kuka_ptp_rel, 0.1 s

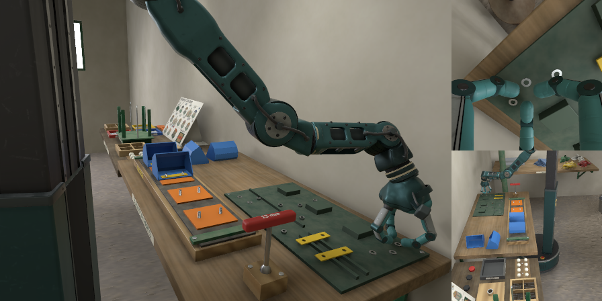R joints 0 37 53 -34 -68 -120, 616 -60 884, -1 0 -100, -59 81 0, 21, tips 0 -20 136, 16 9 136, -16 9 136. Torso joints 768. Base. Camera 107 -558 1242, 20 95 -26, 98 -19 4

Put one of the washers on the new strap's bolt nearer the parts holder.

PTP_REL {A1 0.02, A2 -0.03, A3 -0.16, A4 -0.06, A5 0.17, A6 0.11}
GRIP(21.7)
